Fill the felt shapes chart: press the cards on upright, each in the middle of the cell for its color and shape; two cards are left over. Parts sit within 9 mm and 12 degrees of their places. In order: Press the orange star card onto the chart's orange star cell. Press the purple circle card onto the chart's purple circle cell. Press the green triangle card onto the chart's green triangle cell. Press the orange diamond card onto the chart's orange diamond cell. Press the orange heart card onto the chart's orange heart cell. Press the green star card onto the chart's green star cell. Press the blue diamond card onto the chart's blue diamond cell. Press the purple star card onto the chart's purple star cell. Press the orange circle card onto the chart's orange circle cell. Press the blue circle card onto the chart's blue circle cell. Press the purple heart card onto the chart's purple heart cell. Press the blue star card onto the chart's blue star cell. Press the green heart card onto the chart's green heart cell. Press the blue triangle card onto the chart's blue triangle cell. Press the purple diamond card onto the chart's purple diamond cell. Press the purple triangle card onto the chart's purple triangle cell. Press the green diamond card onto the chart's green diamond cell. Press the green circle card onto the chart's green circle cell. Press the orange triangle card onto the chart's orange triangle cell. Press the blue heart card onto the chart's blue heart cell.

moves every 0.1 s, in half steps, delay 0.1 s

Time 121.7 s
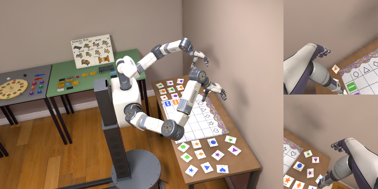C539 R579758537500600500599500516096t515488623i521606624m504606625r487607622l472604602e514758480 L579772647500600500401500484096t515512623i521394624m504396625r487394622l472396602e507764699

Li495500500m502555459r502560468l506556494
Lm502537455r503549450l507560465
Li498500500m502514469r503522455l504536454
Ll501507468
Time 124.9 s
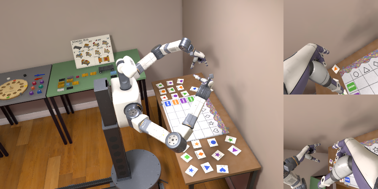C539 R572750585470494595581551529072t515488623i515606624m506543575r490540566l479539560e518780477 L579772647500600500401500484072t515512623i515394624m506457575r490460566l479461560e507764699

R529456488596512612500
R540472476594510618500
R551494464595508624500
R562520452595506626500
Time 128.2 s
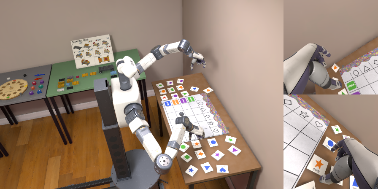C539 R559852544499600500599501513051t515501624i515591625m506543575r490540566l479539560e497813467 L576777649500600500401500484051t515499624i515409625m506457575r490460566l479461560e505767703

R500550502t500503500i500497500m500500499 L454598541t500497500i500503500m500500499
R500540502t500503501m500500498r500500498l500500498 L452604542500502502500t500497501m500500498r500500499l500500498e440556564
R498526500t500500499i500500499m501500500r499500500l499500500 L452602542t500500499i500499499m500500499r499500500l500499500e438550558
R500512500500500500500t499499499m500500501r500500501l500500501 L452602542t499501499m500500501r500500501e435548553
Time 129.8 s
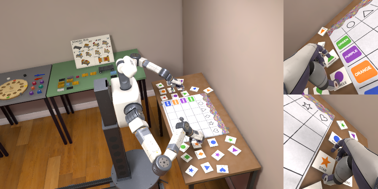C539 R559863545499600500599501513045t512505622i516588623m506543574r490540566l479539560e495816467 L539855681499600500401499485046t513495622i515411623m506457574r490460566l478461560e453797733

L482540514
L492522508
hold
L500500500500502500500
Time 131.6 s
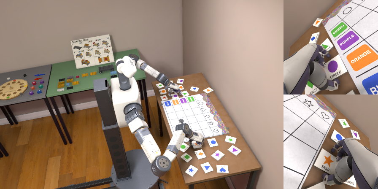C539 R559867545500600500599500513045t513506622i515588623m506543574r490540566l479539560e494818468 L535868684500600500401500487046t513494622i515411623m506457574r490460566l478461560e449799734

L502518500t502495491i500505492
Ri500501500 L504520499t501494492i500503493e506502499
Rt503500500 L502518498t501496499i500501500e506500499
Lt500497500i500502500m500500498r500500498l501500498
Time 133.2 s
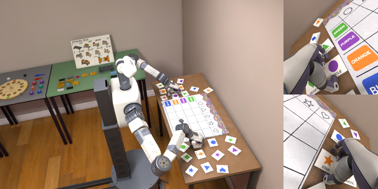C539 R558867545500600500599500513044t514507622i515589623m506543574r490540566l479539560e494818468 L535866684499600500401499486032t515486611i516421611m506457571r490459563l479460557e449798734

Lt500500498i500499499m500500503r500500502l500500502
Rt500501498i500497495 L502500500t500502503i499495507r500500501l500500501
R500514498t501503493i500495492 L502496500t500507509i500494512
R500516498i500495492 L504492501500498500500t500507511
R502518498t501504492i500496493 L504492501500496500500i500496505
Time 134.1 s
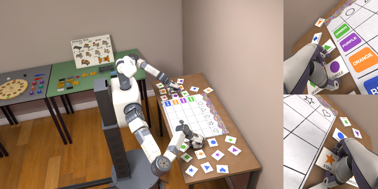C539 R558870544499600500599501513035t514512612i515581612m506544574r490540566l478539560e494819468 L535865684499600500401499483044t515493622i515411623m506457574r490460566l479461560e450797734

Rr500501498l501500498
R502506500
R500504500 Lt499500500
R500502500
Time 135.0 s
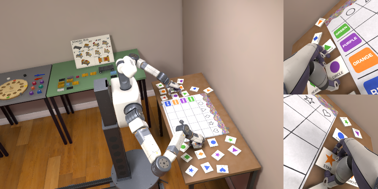C539 R558870545499600500599501513035t514512611i515580611m506544571r490541563l479539557e494819468 L535865684499600500401499483046t514495622i515411623m506457574r490460566l479461560e450797734

R502490500
R502480500
R500476500m500500499
hold
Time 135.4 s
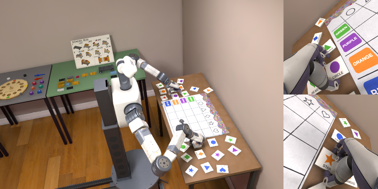C539 R559868545499600500599501513035t515512612i515580611m506544571r490541563l479539557e494818468 L535865684499600500401499483046t514495622i515411623m506457574r490460566l479461560e450797734

R498494500t500502499r500500499
hold
hold
Rl500501500
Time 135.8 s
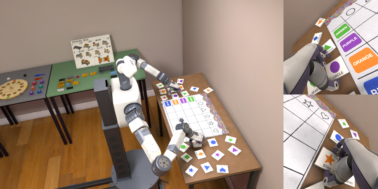C539 R558866545499600500599501513034t515513611i515580611m506544570r490541562l479539557e494817468 L535865684499600500401499483046t514495622i515411623m506457574r490460566l479461560e450797734

R499492506
R496476520
R489466541500498500500
R482466562
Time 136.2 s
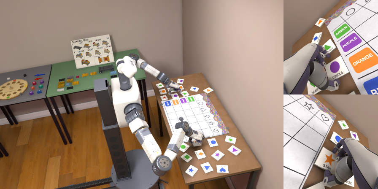C539 R558863547499600500599501513034t515513611i515580611m506544570r490541562l479540557e495818468 L535865684499600500401499483046t514495622i515411623m506457574r490460566l479461560e450797734

R476476579500498500500
R473486590
R472496598500498500500
R471504602e556552588
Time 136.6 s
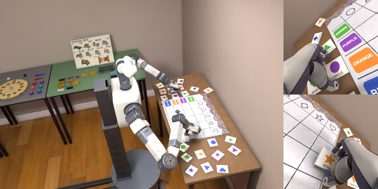C539 R553859562499600500599501514034t515513611i515580611m506544570r490541562l479540557e504826478 L535865684499600500401499483046t514495622i515411623m506457574r490460566l479461560e450797734

R470508596500498500500
R475512583500498500500
R482520564
R486528544
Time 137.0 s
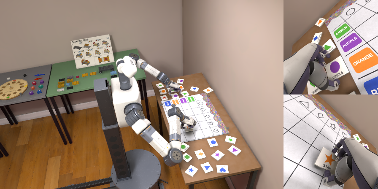C539 R548861580499600500599501516034t515513611i515580611m506544570r490541562l479540557e513835494 L535865684499600500401499483046t514495622i515411623m506457574r490460566l479461560e450797734

R490534524
R496536509
R500528502
hold
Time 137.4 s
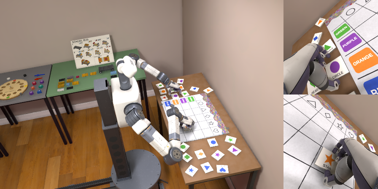C539 R546867584499600500599501516034t515513611i515580611m506544570r490541562l479540557e513839500 L535865684499600500401499483046t514495622i515411623m506457574r490460566l479461560e450797734

hold
hold
Ri500499500 L500516500t501499498i500504495
Rt500501500 L498532500t502493491i500505492
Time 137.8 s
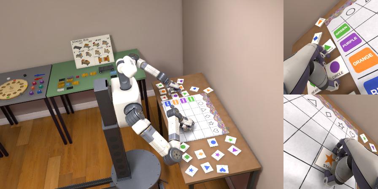C539 R547868584499600500599501516034t515513611i515580611m506544570r490541562l479540557e512840500 L535865684499600500401499483046t514494622i515412623m506457574r490460566l479461560e450797734

R500498500t500499502i500501502 L498538500t501493489i500504492
R500492500t500497504i500503504 L500530500i500504493
R496482499 L500518500t500497496
R490476500499498504500i500501502m500500501r500500501l500500501 Lt500498499i500503499m500500498r500500499l500500499
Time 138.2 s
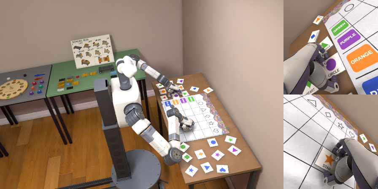C539 R546867584499600500599501516037t515511614i515583614m506544570r490541562l479540557e512840500 L536870684500600500401500483035t515487611i515418612m506457574r490460566l479461560e450799733

R472480498497498512500i500500501m500500502r500500502 L496508499r500500498l500500498
R456488496498500518500m500500503l500500502 Lm500500497
R456498496498500518500r500500502 L498504500r500499498l500500498
R470506497497500512500l500499501 L496502499
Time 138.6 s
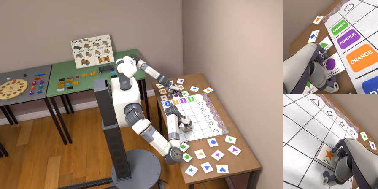C539 R540864584492600499598508516038t515510615i515583616m506543573r490541564l479540558e513840501 L535870684500600500402500483034t515486610i515418611m506457572r490460564l478461558e450799733

R486524499m500500501r500499501 L498498500
R496534501e492504492 L498492500m500500499
R498512500500500502500i500501501r500500501 L498482500
R496488499 L500476500
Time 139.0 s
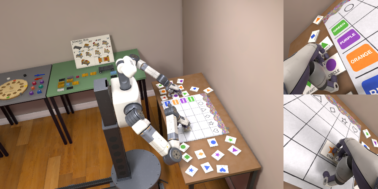C539 R538866583490600499598510516038t515510615i515582613m506543574r490540566l478539559e512841501 L535869684499600500401499483033t515486610i515420612m506457571r490459563l478461557e450799733

R498484500i501502503 L502482500
R500488500
R500496500500500502500i500500499
R500498500i500499499
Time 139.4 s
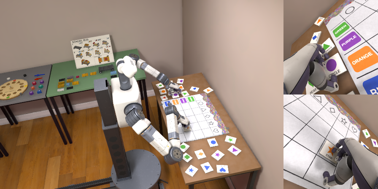C539 R537863583488599498598512516039t515510615i515584617m506543574r490540566l478539559e514840501 L535866684499600500401499483033t515486610i515420612m506457570r490459563l478461557e450798734

hold
R504494493t500496506i500504507 L503492495
R509482479500498498500 L507476485
R516474458501498496500i500503505 L515464471
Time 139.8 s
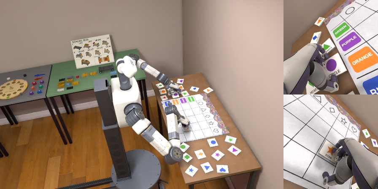C539 R537863583487599498598513516043t515507619i515587620m506543574r490540566l478539559e514839501 L535865684499600500402499483033t515486610i515420612m506457570r490459563l478461557e450798734

R524476438501498496500t500500502 L523466454
R531484419501498496500 L532476440
R538490406501496496500t500499500 L536488430e581518479
R539496398501496494500t500498500 L537496426500500498500e584520474
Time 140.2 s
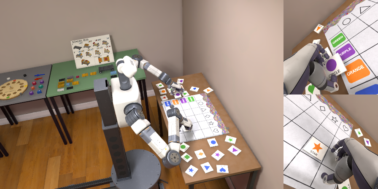C539 R542858570490600498598510518044t515507622i515588623m506543574r490540566l478539559e510834490 L540860675499600499401499483033t515486610i515420612m506457570r490459563l478461557e457800732

R540498396501496494500 L538498424e583526467
R540500396 L538502424e580532463
R540500396501498496500 L537504426500502500500e580528456
R539502398501498494500 L536508430e571524459
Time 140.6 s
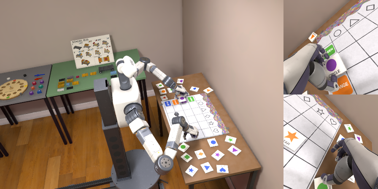C539 R550858550493600499598507520046t515505622i515588623m506543574r490540566l478539559e498820471 L547859660500600500401500483033t515486610i515420612m506457570r490459563l478461557e474805726

R540504396501496494500 L532512440
R538508402501496494500t499500500 L525520452
R534512413501496494500 L516528467
R525520434 L508534481
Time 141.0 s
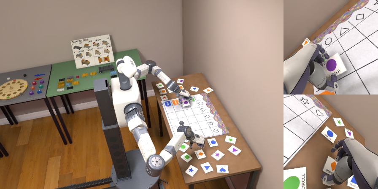C539 R558859530497600499597503523046t514505622i515588623m506543574r490540566l478539559e486804460 L553862649499600500401499484033t515486610i515420612m506457570r490459563l478461557e486809718

R516530454501498496500t499500500 L504534493
R510530476 L500528498
R505518489
hold
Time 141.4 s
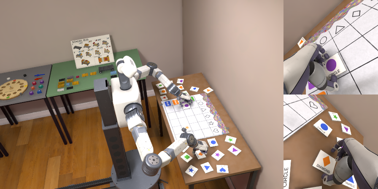C539 R561864522499600500597501524046t514505622i515588623m506543574r490540566l478539559e482798457 L554868647500600500401500484033t515486610i515420612m506457570r490459563l478461557e487813716

hold
hold
R500518502t502505495i500495492
R500534502t502510487 Lt500501502i500499502m500500502r500501501l501500501
R500538502t501505491i500496492 L502500502t500504504i500497503m500500503r500500502l501500502
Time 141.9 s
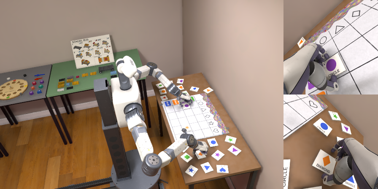C539 R561865522499600500597501524043t514506621i515586621m506543574r490540566l478539559e482799458 L554868647500600500401500484033t515486610i515420612m506457570r490459563l478461557e487813716

R500530500t500503492i500496492 L500494502i500496504m500500504
R500516500t499500500i500498499 L498482500t499502503r500500502l500500502
Rt500501501i500499502m500500498r500500498l501500499 L490476498499500504500t500501502
L473480492499500512500
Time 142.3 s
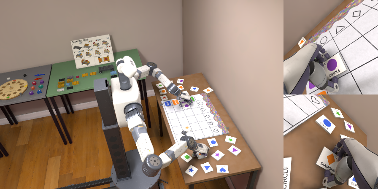C539 R561870522500600500597500524034t515513610i515581610m506543574r490540566l478539559e482801458 L554867647500600500401500484039t515490614i515416616m506457574r490459565l479461559e487813716

Rm500500498r500500498l500501498 L455488490498500518500e501484506
R498508498m500500498r500500498 L459498489498502518500
R498504500 L473506494497500512500
R498500500 L489524495498500508500
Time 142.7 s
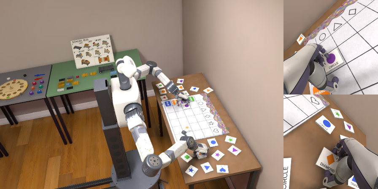C539 R562870522500600500597500524034t515513611i515581613m506544572r490540564l479540557e482801458 L546864646491600499402491484039t515490615i515416616m506457575r490459566l479461560e487810717

R500494500t500502499i500499500 L496534499
R500486500 L498514500
R502478500 L494490499
R502482500 L496486499
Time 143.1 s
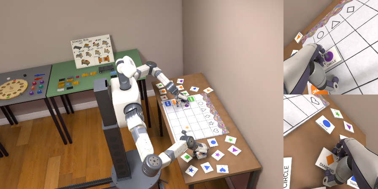C539 R561869522499600500597501524033t515514611i515580613m506543571r491540563l478540557e482801458 L545865645490599498402489484039t515490615i514417614m506457575r490459566l479461560e487811717

L500490500
Rt500499500m500500503r500500503l500499502 L500496500
Rm500500502r500500502
R500500500m500500501r499500500l501500500
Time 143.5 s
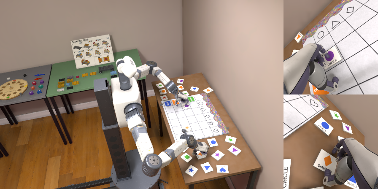C539 R561866522499600500597501524032t515515611i515580613m506543571r491540564l478540557e482799458 L545864645487599498402487484039t515490615i515416616m506457575r490459566l479461560e487810717

R500498500t500500502i500501501m500500499 L502494509500500498500t500504506i500496507
R500494500t500497506i500503505m500500501r499500500l501500500 L505482522501498496500
R500490500t500494509i500507508r500500502l500500502 L513474544501496496500
R500490500t500492509i500507508m500500502 L520476566501494494500
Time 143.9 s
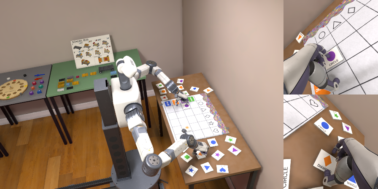C539 R561866522499600500597501524035t515513613i515582615m506543572r490540564l479539558e482799458 L545862647488599498402488484045t515494620i515411622m506457575r490459566l479461560e486809718

Rt500495505l500500501 L525484588501494494500
L527492598501494494500t500501501e445472537
L529498607501494494500
Rt500499500 L533502610502494492500
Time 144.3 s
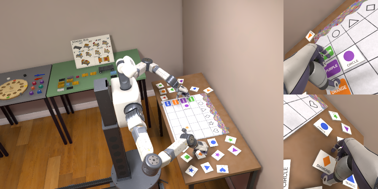C539 R561865522499600500597501524045t515506622i515589623m506543574r490540566l479539560e481799457 L550859662492600498402492480045t515494622i515412623m506457575r490459566l479461560e478805724

L530508605502494492500
L525512590502494492500
L519520570501494494500
Rt499500500 L514532548501494496500
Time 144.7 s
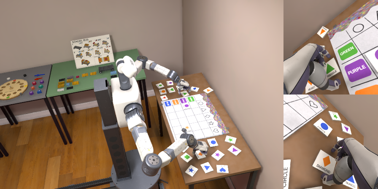C539 R561865522499600500597501524046t515505622i515589623m506543574r490540566l479539560e481799457 L556860682497600499403497476046t515495622i515412623m506457575r490459566l479461560e468802729

L508530526501496496500
Rt499500500 L504518511
R500498500
hold
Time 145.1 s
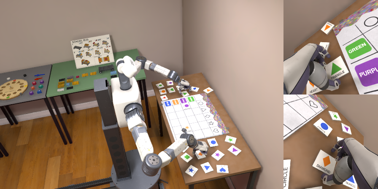C539 R561865522499600500597501524046t514505622i515589623m506543574r490540566l479539560e482799457 L558865689499600500404499473046t515495622i515412623m506457575r490459566l479461560e466803729

hold
hold
hold
L498516500t500497495i500505493
L496532499t500496493
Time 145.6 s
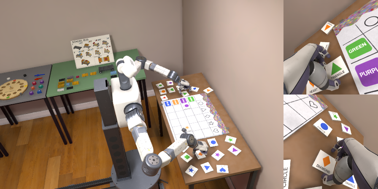C539 R561864522499600500597501524046t514505622i515589623m506543574r490540566l479539560e481799457 L558865689499600500404499473046t515495622i515412623m506457575r490459566l479461560e466803729

L498538500t500496493i500504493
L500530500t500495492i500503493
L500520500t500496497i500501499m500500499
R502502500 Li500501499m500500498r500500499l500500499
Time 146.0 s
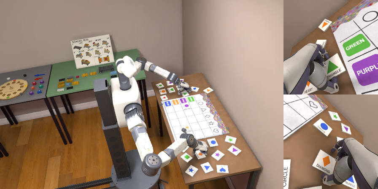C539 R561864522499600500597501524046t514505622i515589623m506543574r490540566l479539560e481798457 L557870689499600500404499473036t515489612i515419613m506457575r490459566l479461560e466805729

Lt501498500i501501500m500500497r500500498l500500498
L500510502r500500497
L500508502i500501499m500500498l500499498e504496499
L500504500
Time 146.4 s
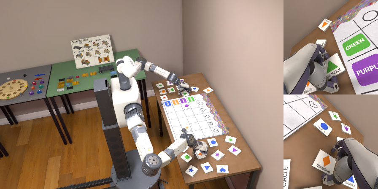C539 R561864522499600500597501524046t514505622i515589623m506543574r490540566l479539560e482799457 L557870689500600500404499473035t515488611i515419612m506457572r491459563l479461558e466805729

L500498500
L500490502i500502500
L500482502
L500476500
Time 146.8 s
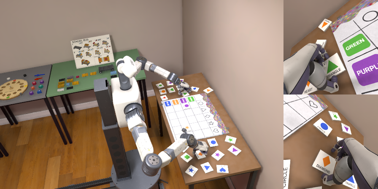C539 R561865522499600500597501524046t514505622i515589623m506543574r490540566l479539560e481799457 L557869689499600500404499473035t515488612i515420612m506457571r491459563l478460557e466804729

L500482500
hold
hold
Lt499498499
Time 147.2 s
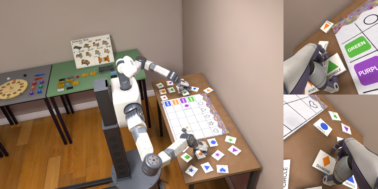C539 R561864522499600500597501524046t514505622i515589623m506543574r490540566l479539560e481799457 L557866689499600500404499473035t515488612i515420612m506457571r491459563l478460557e466803729

hold
L502492490
L508476475500502500500
L515466452500504500500
